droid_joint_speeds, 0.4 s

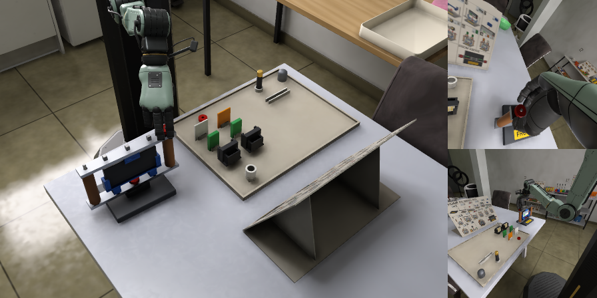R joints -21 2 114 -13 -81 19, 557 152 954, 0 0 -100, 100 -1 0, 36, tips 19 29 148, 31 84 150, 8 84 150, -13 49 80. Torso joints 760. Base. Camera 1455 265 1778, -70 3 -71, 4 100 1

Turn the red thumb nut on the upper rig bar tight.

[0.00, 0.00, 0.00, 0.01, 0.01, -0.03, 0.79, 0.004, 0.022, -0.003, -0.001, -0.007, 0.000, 0.000, -0.013, -0.003, 0.000, 0.000, -0.010, 0.000, 0.000, 0.000, 0.000]
